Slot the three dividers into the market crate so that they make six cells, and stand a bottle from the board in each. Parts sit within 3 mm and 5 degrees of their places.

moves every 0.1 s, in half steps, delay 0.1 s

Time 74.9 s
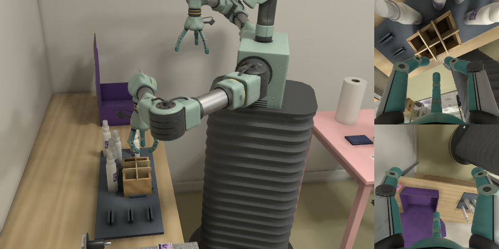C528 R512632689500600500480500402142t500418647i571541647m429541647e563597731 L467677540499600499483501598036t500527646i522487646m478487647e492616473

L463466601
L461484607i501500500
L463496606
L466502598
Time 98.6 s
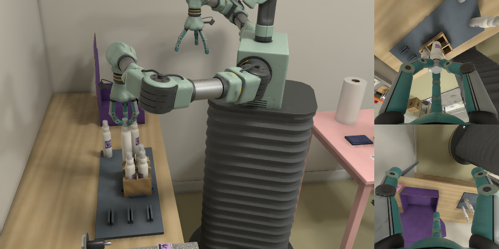C528 R512632688500600500480500402142t500418647i571541647m429541647e563597731 L453655541500600500492500600015t500515646i514492646m487492646e488601479

hold
hold
L503496500500498500500
L503496500
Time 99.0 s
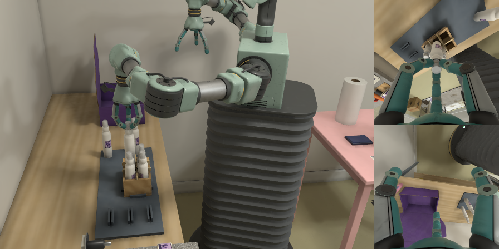C528 R512632689500600500480500402142t500418647i571541647m429541647e563597731 L455655538500600500492500600015t500515646i514492646m487492646e489601477

hold
L501498498i481509489m517512489
L501504498
L500512500
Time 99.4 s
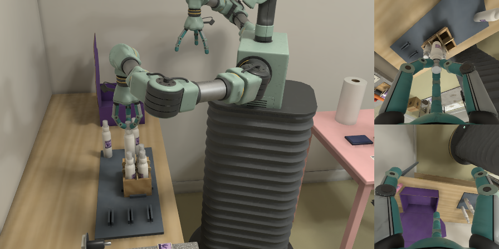C528 R512632689500600500480500402142t500418647i571541647m429541647e563597731 L455655538500600500491500600015t500515646i514492646m487492646e490601477

L500524500
L500536500
L501556498
L504572498
